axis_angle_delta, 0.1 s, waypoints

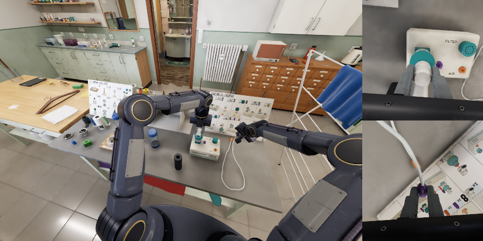R 633 -214 115, 55 10 -83, 47 78 41, 14. L 542 33 176, 1 -2 -100, -2 -100 2, 28. Base. Head 14 43. Camera 54 20 707, 71 18 -68, 25 -97 0

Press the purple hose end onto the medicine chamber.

right position: -2.8 5.1 2.3; rotation: 0.83 0.24 -0.50 28.7; gripper: 0.0
left position: 0.0 0.0 -0.1; rotation: -0.57 0.80 -0.17 0.3; gripper: 0.0
base: 0.0 0.0 -0.1
head: -0.4 0.0
